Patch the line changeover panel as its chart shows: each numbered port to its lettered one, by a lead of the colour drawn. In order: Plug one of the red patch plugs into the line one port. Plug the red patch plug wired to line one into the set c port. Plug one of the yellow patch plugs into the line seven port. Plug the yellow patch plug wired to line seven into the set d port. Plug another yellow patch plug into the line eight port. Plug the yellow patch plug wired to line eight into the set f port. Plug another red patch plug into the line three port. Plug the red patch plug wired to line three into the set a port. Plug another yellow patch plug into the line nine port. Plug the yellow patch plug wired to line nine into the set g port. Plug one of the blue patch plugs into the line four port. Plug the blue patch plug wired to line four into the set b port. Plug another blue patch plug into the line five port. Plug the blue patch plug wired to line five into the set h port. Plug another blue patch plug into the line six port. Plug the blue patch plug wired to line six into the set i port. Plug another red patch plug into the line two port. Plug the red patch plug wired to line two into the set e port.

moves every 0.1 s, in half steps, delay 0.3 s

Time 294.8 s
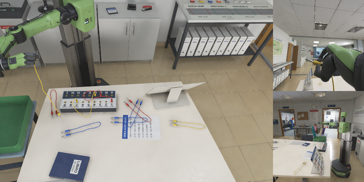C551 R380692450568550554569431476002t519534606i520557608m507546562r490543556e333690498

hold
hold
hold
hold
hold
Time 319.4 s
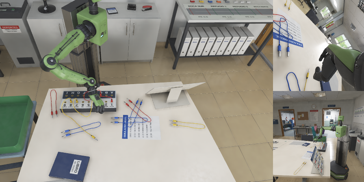C551 R457799436489590457575479437013t517527607i517567608m507544574r490540566e384716469

R476520454511546462500
R473520451510548461500
R472520450508550459500
R472522450508552459500
R472526452507552458500
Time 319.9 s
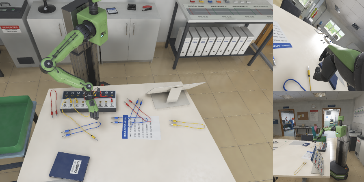C551 R452804427502594467541469414013t517527607i517567608m507544574r490540566e378727473

R469528458508550459500
R467536468508550459500
R465544478510550461500
R465552495511544468500
R470556509511538473500
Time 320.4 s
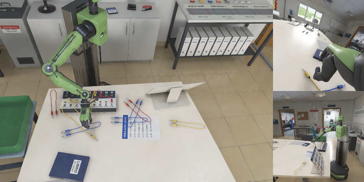C551 R444812415524592469483472405013t517527607i517567608m507544574r490540566e375743481

R477548516509528480500
R483536516507518488500
R490520510503510494500
R497506503501504499500
hold
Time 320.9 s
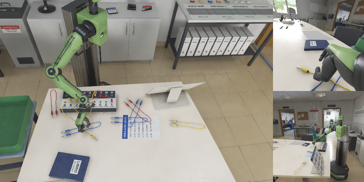C551 R437825415537587467446491416013t517527607i517567608m507544574r490540566e376757489

R501500501
R503502500
R513510493501500501500
R523518487504502502500
R532524481504502502500
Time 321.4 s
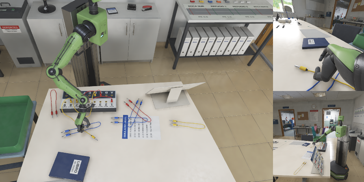C551 R436827416537587467443493418013t517527607i517567608m507544574r490540566e376759490

R536526480506502500500
R533524483506500500500
R527520485504500499500
R519516488503500500500
R516514491503500500500
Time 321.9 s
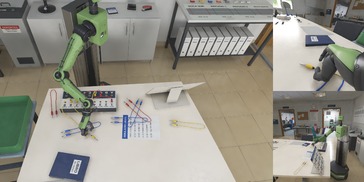C551 R444833412536588470442496419013t517527607i517567608m507544574r490540566e385768492

R514516492
R510518493501500499500
R506518495501500499500
R503518497503498500500
R501510499
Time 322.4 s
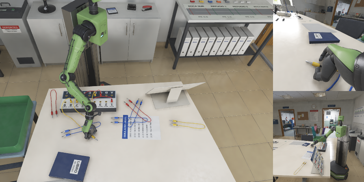C551 R449838409537589473443499418013t517527607i517567608m507544574r490540566e395774493

hold
R500502500
hold
Rt500503500i500496500
Rt500504500
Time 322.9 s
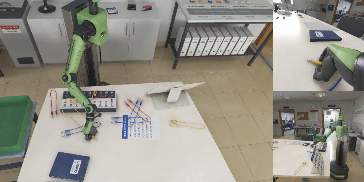C551 R450841409537589475443500418012t517528606i517567607m507544574r490540566e398775493

Ri500495500
Ri500495500
Rt500502501
Ri501495501
Rt500503500i501495500
Rt500499500i500499500
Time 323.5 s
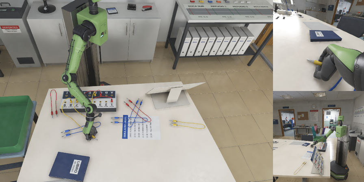C551 R450841408537589475443500418005t518532606i518561607m507544574r490540566e398775493

Rt500502498i500499498m500500499r500500499
Rt500504498i500497498m500500497r500500497
hold
Rm500500497r500500497
Ri501496499m500500497r500500497
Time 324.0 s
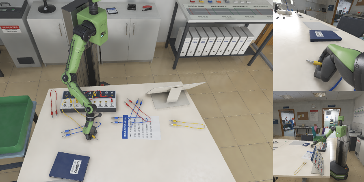C551 R450841408537589475443500418003t518533606i518558607m507544573r490540565e398775493

Rm500500497
Ri501496498m500500497r500500497
Rt500503499m500500497r500501497
R500496500m500500497
R500486500t500502499i500497499r500501498e500484500
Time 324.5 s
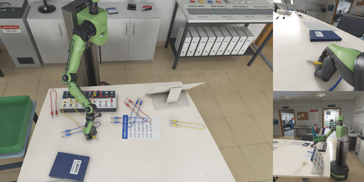C551 R450841408537589475443500418002t518534606i519558608m507544568r490540561e398775493

R500472500t500501499i500498499r500501500e500470500
R500460500m500500501r500500501e500460500
R500454500m500500502r500500502e497456500
R500446500e496452498
R500444500e493452498
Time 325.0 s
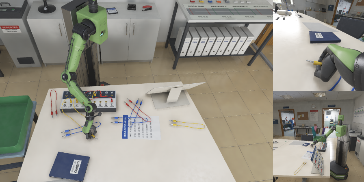C551 R450837409537589475443500418002t518534606i518558608m507544565r490542558e398772493

R500448500e496454498
R500454500e500456500
R500458500501500499500e500458500
R500454500e499456499
R500454500e499456499
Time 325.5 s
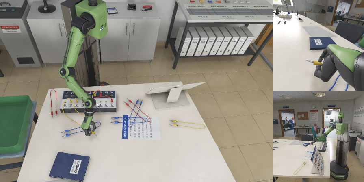C551 R450823409537589474443499418002t518534606i518559608m507544567r490542559e397759493

R499454499e500456500
R500454500e500456500
R500456500e500456500
R499456501e500456500
R500454500e499456499
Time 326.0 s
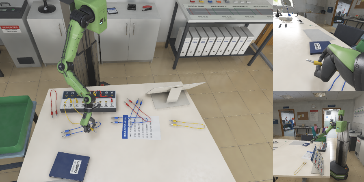C551 R450811408537589474443500418002t518534606i518559608m507544567r490542559e397747493

R500454500e500456500
R500454500e500456500
R500458500e500458500
R500464500e504460502
R500476500e504470502
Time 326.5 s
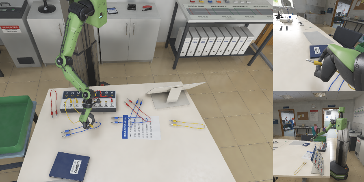C551 R450798408537589474443500418002t518534606i518559608m507544567r490542559e397734493

R500488500e501486501
hold
hold
hold
hold
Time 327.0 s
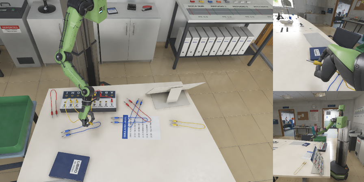C551 R450792408537589475443500418002t518534606i518559608m507544567r490542559e398725493

B498500499
B489500495
B475500490
B465500486
B465500485
B476500489
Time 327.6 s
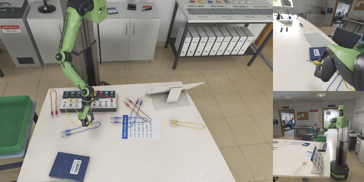C551 R448792409537589474443500418002t518534606i518559608m507544567r490542559e396725494

hold
hold
hold
hold
hold
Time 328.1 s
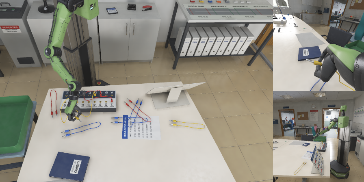C551 R426791416537589472439500420002t518534606i518559608m507544567r490542559e380725503

hold
R501500501
hold
hold
hold
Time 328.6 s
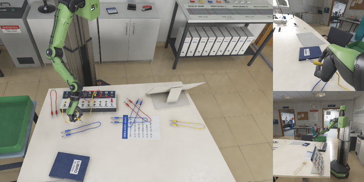C551 R428791416536589473440500420002t518534606i518559608m507544567r490542559e381725502

hold
hold
hold
hold
R503496500498486504500
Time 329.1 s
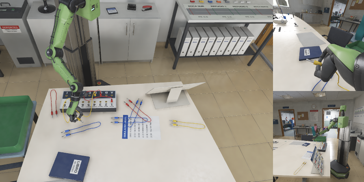C551 R428791415536589473440500420002t518534606i518559608m507544567r490542559e381725502

R506492503494472508500t501503499i501495498m500500501r500499501
R510486507490456512500t501506497i501492496m499500500r500499500
R515482510485444517500t501508496i502490495m500501498r500501498
R522482515482438519500t501509496m500500497r500501497
R526480522480434519500t501511495i502490494m500500497
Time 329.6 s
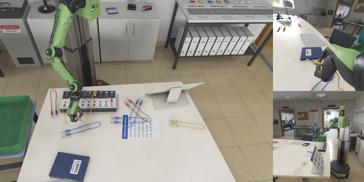C551 R429791416536590475448497415002t518534606i518558608m507544567r490542560e379725502

R532478531478434518500t501510496i501491495m500501498r500501498
R536478538477434516500t501511495i502490494
R538478546474434513500t501513493i502488493
R541478555471434510500t502515492i503486492
R542482568471434508500t502517491i500484490
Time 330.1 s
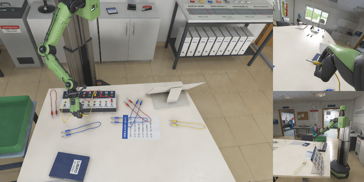C551 R435786421533592479506476403002t518534606i519557607m506544564r490542557e369720503

R541486582469434505500t504519489i499483489m500500499
R535494599467434500500t505521487i503482487
R523502615469438496500
R507514625471446492500i504482487
R492522628471454492500t503520488
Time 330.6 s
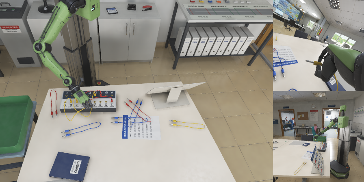C551 R447780437538589475562456436001t517534606i520556607m506545563r490543556e362717505

R475530628469462493500
R462532623463468493500
R453534607456474497500
R445534587449482504500
R443536562444486511500
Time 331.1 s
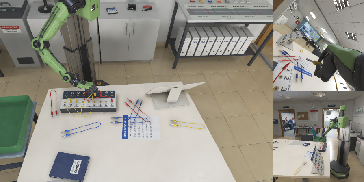C551 R449784470555578471579440487001t518535606i519557607m506545562r490543556e354720519

R442538541441490517500
R441540522438490522500t502519489i503483488
R443540510438490525500t502514493i503487492m500500499r500501499
R449534501441492525500t501510496i501491495
R455530499448492524500t502509496
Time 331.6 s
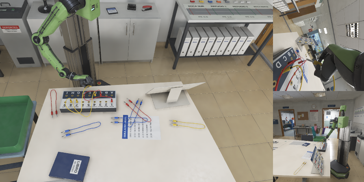C551 R435793490558561446581450530001t518535606i519557607m506545562r490543556e348722536

R466522499461494520500t501509496
R477514499474496516500t501510495m500500501r500499500
R489508500487498509500
hold
hold
